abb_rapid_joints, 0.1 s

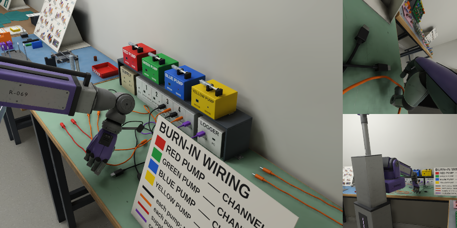R joints -13 67 32 -20 -104 118, 414 25 813, -35 13 -93, -35 -94 0, 10, tips 17 27 105, 18 67 106, 6 37 87, -8 32 78, -18 32 70. Torso joints 704. Base. Camera 483 -861 1530, 16 84 -51, 98 -20 -1
MoveAbsJ [-13.0,67.2,31.8,-20.3,-104.3,117.9], vmax, fine, tool0;
g_MoveTo 10.3;
Set_thumb [17.0,26.6,105.1];
Set_index [17.5,67.0,105.5];
Set_middle [6.3,36.7,86.7];
Set_ring [-8.3,31.8,77.9];
Set_little [-18.2,32.5,70.1];
Set_torso [703.6];
Set_base [0.0,0.0,0.0];

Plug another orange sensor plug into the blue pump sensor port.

MoveAbsJ [-13.8,71.4,32.5,-22.9,-105.1,115.1], vmax, fine, tool0;
g_MoveTo 7.3;
Set_thumb [17.0,29.6,104.1];
Set_index [17.5,66.0,105.5];
Set_middle [6.3,36.8,86.6];
Set_ring [-8.3,31.7,77.5];
Set_little [-17.9,32.9,71.0];
Set_base [0.0,0.1,0.0];
